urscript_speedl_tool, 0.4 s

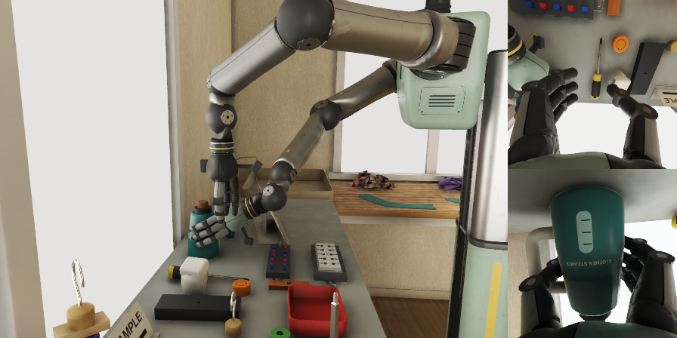R -152 365 1048, -88 45 12, -13 0 -99, 72, tips 0 -47 145, 23 47 146, 0 43 147, -23 36 146. L -75 266 900, 1 100 -1, -11 -1 -99, 44, tips 0 32 145, 23 -31 147, 0 -30 147, -23 -30 146. Base. Camera 436, 0 17 99, 100 0 0

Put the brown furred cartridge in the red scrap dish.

speedl(in_tool([0.000, 0.000, 0.000, 0.00, 0.00, 0.00]), a=5) # right
rq_move(139) # right
set_thumb([0.000, 0.000, 0.000]) # right
set_index([0.000, 0.000, 0.000]) # right
set_middle([0.000, 0.000, 0.000]) # right
set_ring([0.000, 0.000, 0.000]) # right
speedl(in_tool([-0.122, -0.173, -0.077, 0.00, -0.01, 0.00]), a=5) # left
rq_move(166) # left
set_thumb([0.000, 0.000, 0.000]) # left
set_index([0.000, 0.000, 0.000]) # left
set_middle([0.000, 0.000, 0.000]) # left
set_ring([0.000, 0.000, 0.000]) # left
set_base([0.000, 0.000, 0.000])
